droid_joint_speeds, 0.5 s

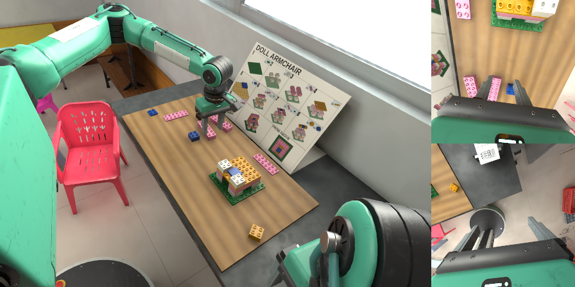R joints 114 69 -90 122 -71 104 -125, 442 -334 268, 0 0 -100, 0 -100 0, 110. L joints 96 49 -100 105 92 -83 -27, 577 244 89, 1 0 -100, -99 -12 -1, 48. Torso joints 605. Base. Camera 288 -346 642, 34 64 -69, 92 -39 8

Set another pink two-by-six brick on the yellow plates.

[0.00, 0.00, 0.00, 0.00, 0.00, 0.00, 0.00, 0.00, -0.07, 0.19, -0.06, -0.11, -0.06, 0.09, -0.38, 0.57, 0.001, 0.000, 0.000, 0.000]
